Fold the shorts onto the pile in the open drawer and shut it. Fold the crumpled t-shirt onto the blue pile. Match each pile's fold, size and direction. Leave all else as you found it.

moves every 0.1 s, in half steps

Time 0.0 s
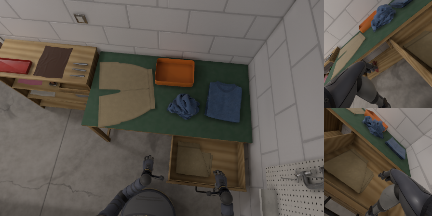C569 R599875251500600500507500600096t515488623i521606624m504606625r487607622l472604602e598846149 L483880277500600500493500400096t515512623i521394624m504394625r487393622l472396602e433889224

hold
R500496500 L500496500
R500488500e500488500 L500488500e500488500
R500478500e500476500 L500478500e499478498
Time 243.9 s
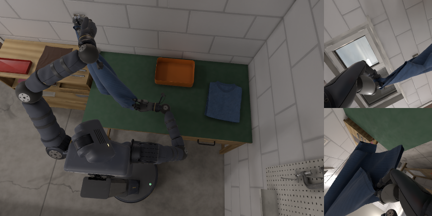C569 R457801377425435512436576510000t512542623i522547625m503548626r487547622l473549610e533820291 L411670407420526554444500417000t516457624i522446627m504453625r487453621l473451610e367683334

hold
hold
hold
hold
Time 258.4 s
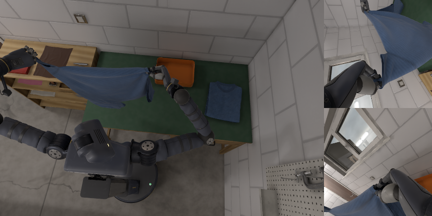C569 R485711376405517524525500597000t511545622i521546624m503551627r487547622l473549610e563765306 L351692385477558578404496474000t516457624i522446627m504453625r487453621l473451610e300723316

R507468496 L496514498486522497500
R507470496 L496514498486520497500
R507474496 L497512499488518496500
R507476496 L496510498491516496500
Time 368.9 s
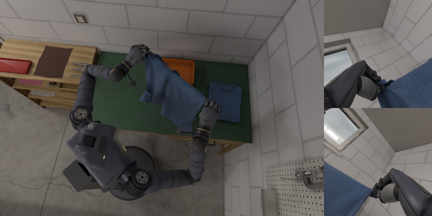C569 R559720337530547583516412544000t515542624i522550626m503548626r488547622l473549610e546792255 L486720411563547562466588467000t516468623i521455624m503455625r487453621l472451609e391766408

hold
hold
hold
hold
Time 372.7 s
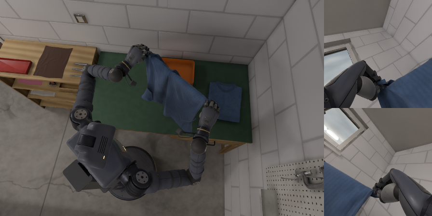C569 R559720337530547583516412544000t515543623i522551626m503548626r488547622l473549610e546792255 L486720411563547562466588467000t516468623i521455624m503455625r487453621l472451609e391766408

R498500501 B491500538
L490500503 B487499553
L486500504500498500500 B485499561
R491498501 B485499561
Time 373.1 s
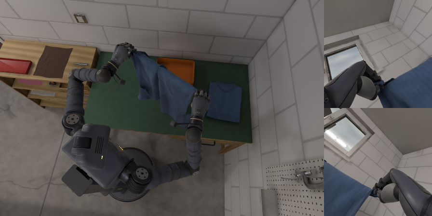C569 R545720354518547586510412546000t515543623i522550626m503548626r488547622l473549610e544792270 L461720416552547571472588462000t516465623i521453624m504457624r487453621l472451609e368766398

Lt505462479 B487499554
B489500542
R510502497 B493500526
L509500499 B496500511
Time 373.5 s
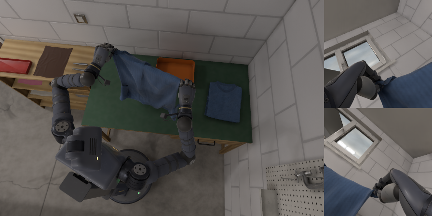C569 R530720365506547588503412547000t515543623i522550626m503548626r488547622l473549610e541792283 L438720416542547577477588459000t516464623i521453625m504457624r487453621l472451609e348766386

R506502499 L508500502 B492500508
B481500517
R494496494 L494498494 B468499530
B457498540
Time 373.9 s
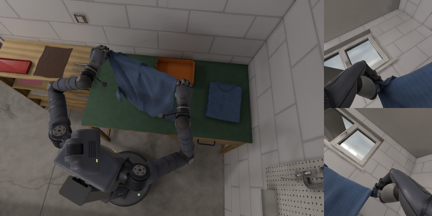C569 R523722366501548588502412548000t515543623i522550626m503548626r488547622l473549610e536792282 L430721412538548579479588457000t516464623i521453625m504457624r487453621l472451609e339766376

R481490484 B449498547
B443497552
R501498495 L499496494 B438497557
B437497558
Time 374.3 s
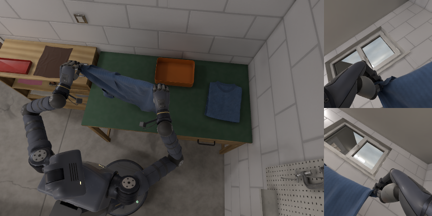C569 R493720358487548587493412547000t514543623i522550626m503548626r488547622l473549610e522792279 L393720387525547585486588455000t516464623i521453625m504457624r487453621l472451609e312766339

B439497556
B442497554
B448497548
L503500501 B456498540
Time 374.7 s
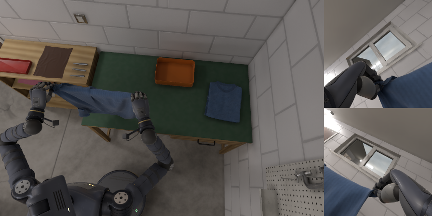C569 R469720347475547584486412545000t514543623i522550626m503548626r488547622l473549610e507792273 L365720361512547587493588453000t516464623i521453625m504457624r487453621l472451609e290766297

R505502504 Le497496499 B466499529
Li496524486 B478499518
B490499509
R506504510 L506504513
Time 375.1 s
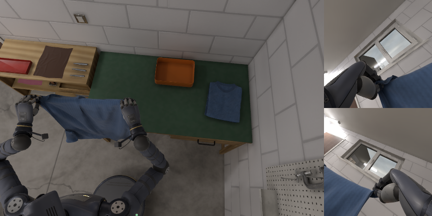C569 R457720338468547582483412544000t514543623i522550625m503548626r488547622l473549610e502792269 L353720344505547588497588453000t516464623i521453625m504457624r487453621l472451609e284766279

hold
L500502504
hold
hold
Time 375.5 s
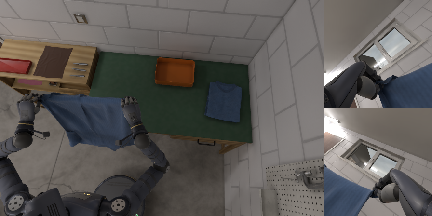C569 R457720340468548582483412544000t514543623i522550625m503548626r488547622l473549610e502792269 L353720346505547588497588453000t516464623i521453625m504457624r487453621l472451609e284766280

hold
hold
hold
B500500500
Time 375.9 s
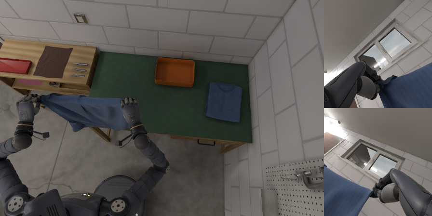C569 R457720339468547582483412544000t514543623i522550625m503548626r488547622l473549610e502792269 L353720346505547588497588453000t516464623i521453625m504457624r487453621l472451609e284766280

hold
hold
hold
hold
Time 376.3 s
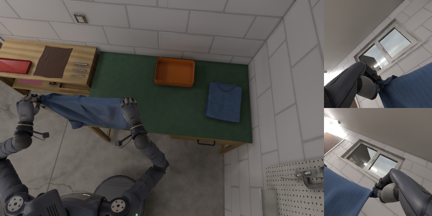C569 R457720339468547582483412544000t514543623i522550625m503548626r488547622l473549610e502792269 L353720345505547588497588453000t516464623i521453625m504457624r487453621l472451609e284766280

hold
hold
hold
hold
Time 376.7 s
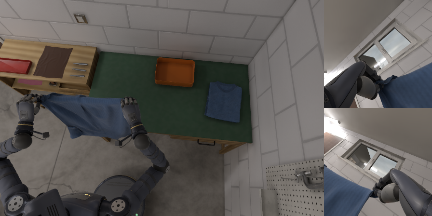C569 R457720339468547582483412544000t514543623i522550625m503548626r488547622l473549610e502792269 L353720346505547588497588453000t516464623i521453625m504457624r487453621l472451609e284766280

hold
hold
hold
hold
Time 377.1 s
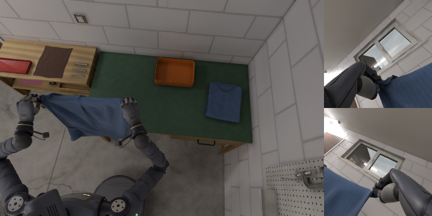C569 R457720339468547582483412544000t514543623i522550625m503548626r488547622l473549610e502792269 L353720346505547588497588453000t516464623i521453625m504457624r487453621l472451609e284766280

hold
hold
hold
hold
